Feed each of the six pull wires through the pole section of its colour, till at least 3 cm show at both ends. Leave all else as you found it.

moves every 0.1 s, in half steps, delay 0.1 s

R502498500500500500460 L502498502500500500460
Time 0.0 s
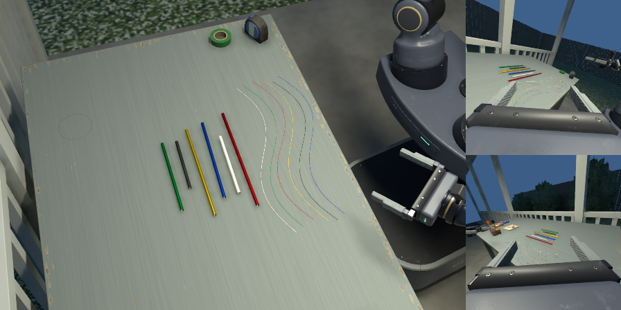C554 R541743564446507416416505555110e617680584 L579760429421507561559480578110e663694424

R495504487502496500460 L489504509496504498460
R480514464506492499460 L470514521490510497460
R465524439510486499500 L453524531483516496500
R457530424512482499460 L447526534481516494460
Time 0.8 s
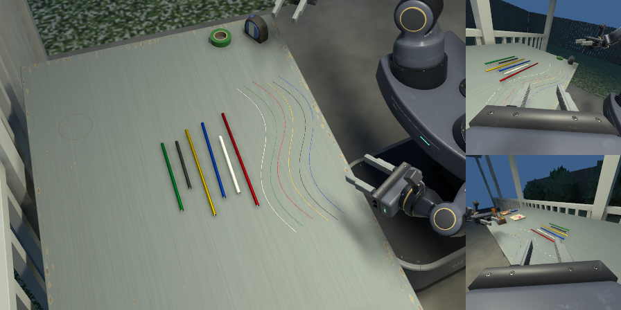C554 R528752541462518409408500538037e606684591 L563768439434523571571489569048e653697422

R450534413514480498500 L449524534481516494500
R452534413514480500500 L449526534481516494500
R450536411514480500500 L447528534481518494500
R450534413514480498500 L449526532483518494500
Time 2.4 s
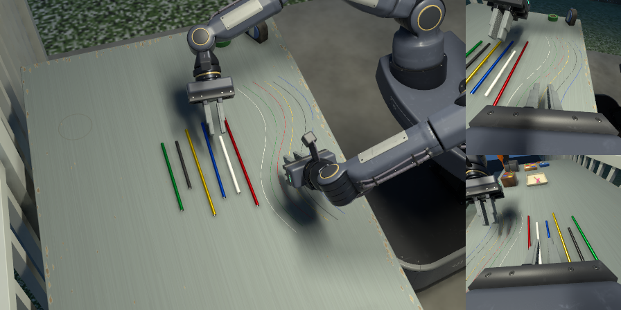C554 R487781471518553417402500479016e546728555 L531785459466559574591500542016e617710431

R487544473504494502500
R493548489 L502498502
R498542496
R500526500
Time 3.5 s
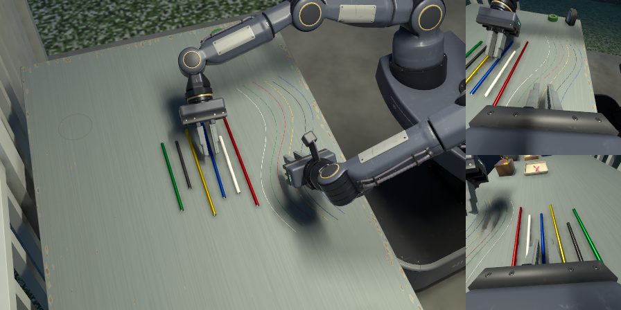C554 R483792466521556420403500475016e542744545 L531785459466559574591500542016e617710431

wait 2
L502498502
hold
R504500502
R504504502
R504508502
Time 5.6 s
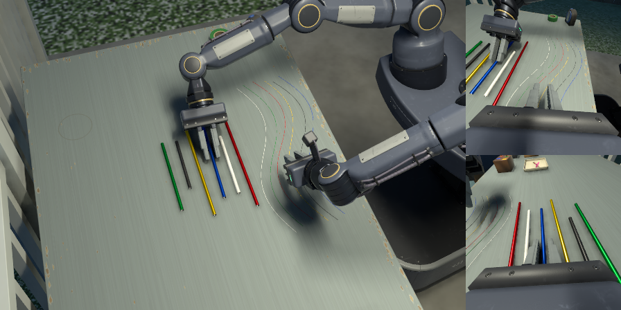C554 R484797466521556420403500475016e541746545 L531784459466558574591500542016e617710431

R502500500
R502500498500500500497
hold
hold
R504500500
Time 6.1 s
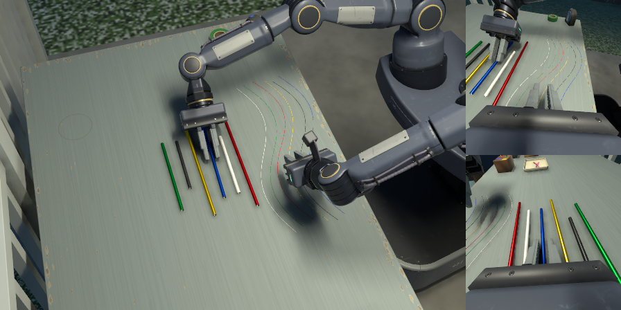C554 R484797466521556420403500475014e541747545 L531784459466559574591500542016e617710431

R504500500500500500497
hold
R502500500500500500497
hold
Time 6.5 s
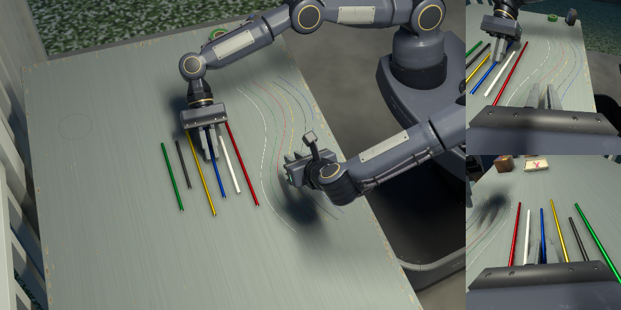C554 R484797466521556420403500475008e541747545 L531784459466559574591500542016e617710431

hold
hold
R504500500500500500497
R504500500500500500507
R504496500
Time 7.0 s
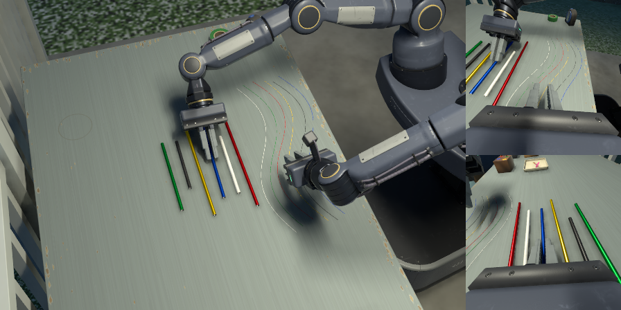C554 R484797466521556420403500475008e541747545 L531784459466559574591500542016e617710431

R504478504
R507460513
R519464542500496502500
R532482573500494500500
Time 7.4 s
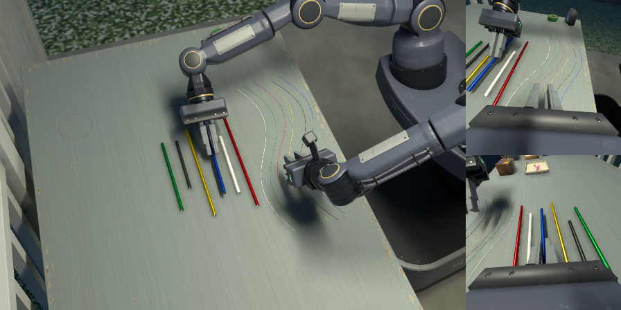C554 R485792467521556420403500474008e542743546 L531784459466558574591500542016e617710431

R538494592500494500500
R543498596500494500500
R543500600502492500500
R541502596502492500500
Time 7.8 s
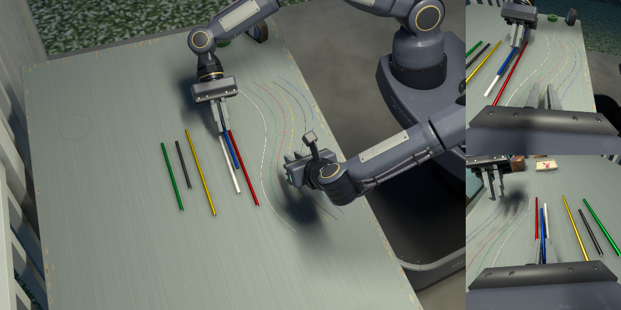C554 R492791486524556420404499471008e544730560 L531784459466558574591500542016e617710431

R535508581500492500500
R527514561
R516522534
R507526513502498500510
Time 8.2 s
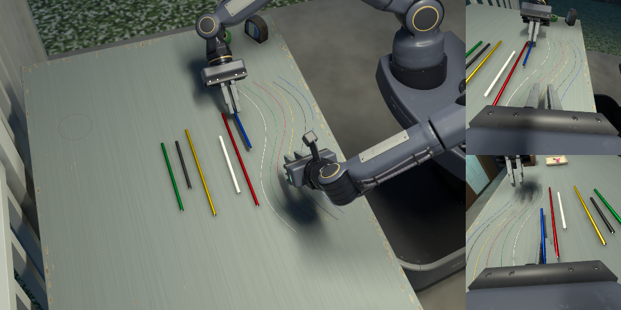C554 R498794501527556422406500467008e547724571 L531784459466559574591500542016e617710431

R502518500502498500506
R502506498500500500500
hold
hold
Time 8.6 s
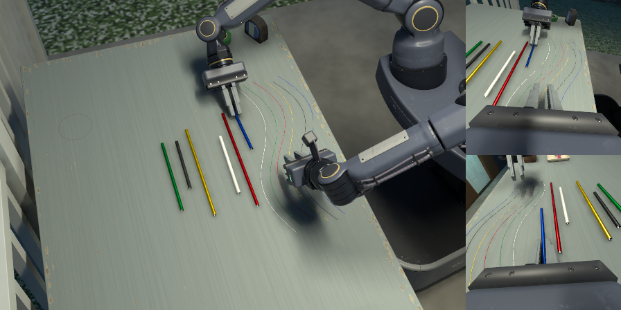C554 R499797502528556422406500466011e547725572 L531784459466559574591500542016e617710431

hold
R502494500 L500498504
R502476500 L485500526
R508458501500500500497 L467502552502502502500
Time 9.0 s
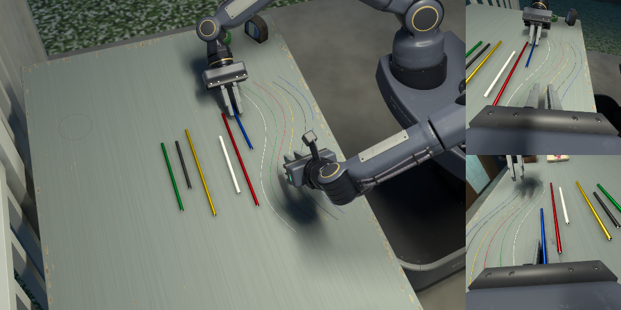C554 R499796502528556422406500467014e547725572 L531784459466559574591500542016e617710431

R526456503500502500500 L452504578502504502500
R549468505500506500497 L445504586502504502500
R573478508500508500500 L438504597502504502500
R590484512500510500497 L438504597504504502500
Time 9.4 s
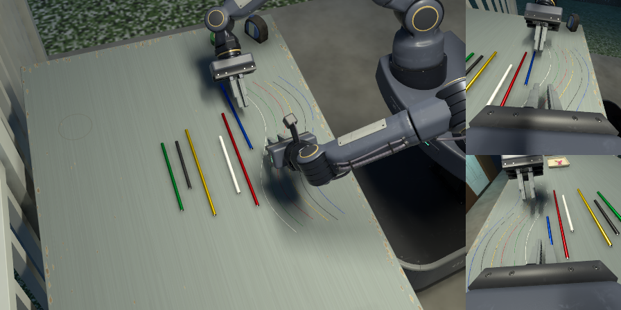C554 R505789502525556421405500469006e551717574 L520786475468557576592500539016e610713436

R600486511502510500500 L436504598504504502500
R602486511502510500500 L438506595502504502500
R600486509502510500500 L438506595502504504500
R598486511500510500500 L440504595504504504500
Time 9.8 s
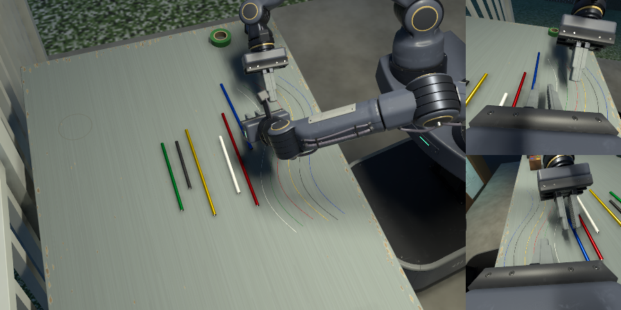C554 R525786505519557420403500477000e564703581 L507787496470555578593500536016e598722447

R596486510500508500500 L442504591
R590488510502508500500 L447508582502502502500
R569490507502506500500 L467520552
R551494504500504500500 L485530524
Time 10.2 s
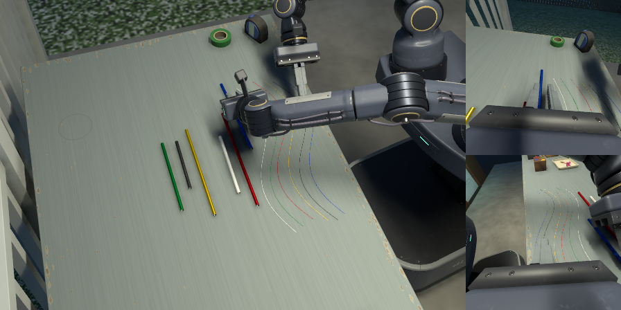C554 R544784507514557419401500483000e578694586 L495789514472553580594500533016e588735460

R526496501 L496520502
hold
hold
hold
hold
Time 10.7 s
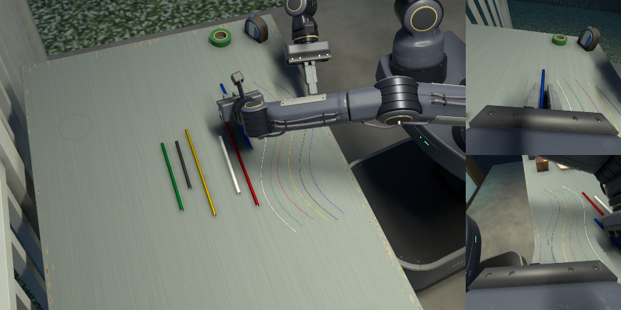C554 R548783507513557419401500485000e582691587 L494793515471553580594500534016e586740463

hold
R504498500 L504498498
hold
R504496498
R504498498
hold
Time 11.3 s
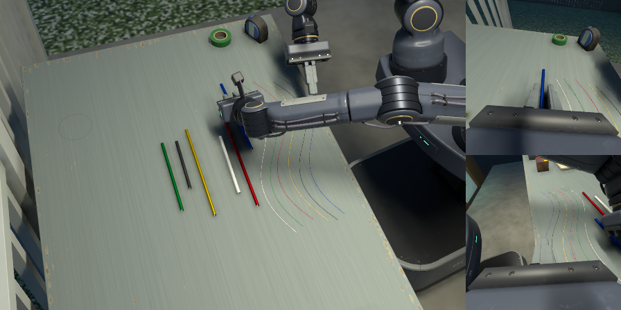C554 R548783507513557419401500484000e583691587 L494793515471553580594500534016e586740463

L504500500
R502498500 L502508498
L502516498500498500500
L502520498
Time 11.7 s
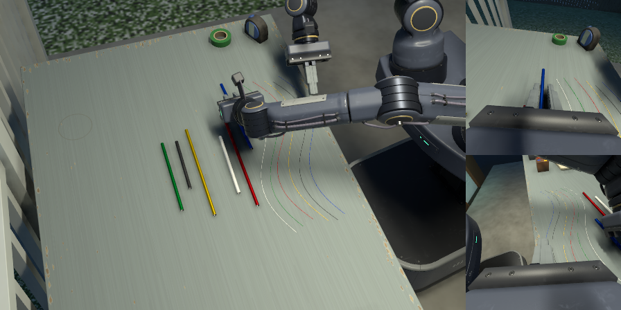C554 R549783507513557419401500484000e583691587 L494793515471553580594500534016e586740463

L504516500
L502510500
hold
hold
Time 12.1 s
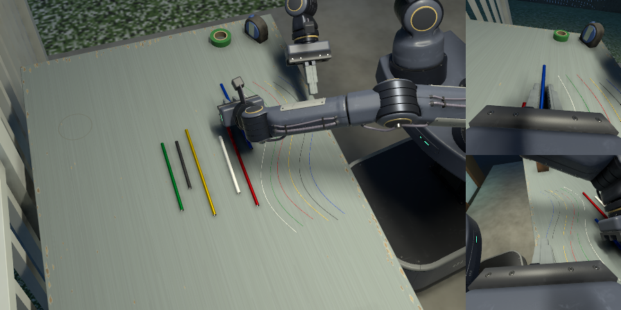C554 R549783507513557419401500484000e583691587 L494797515471553580594500535016e586742462

L502502500500500500497
hold
hold
L504502500500500500497
L504502500
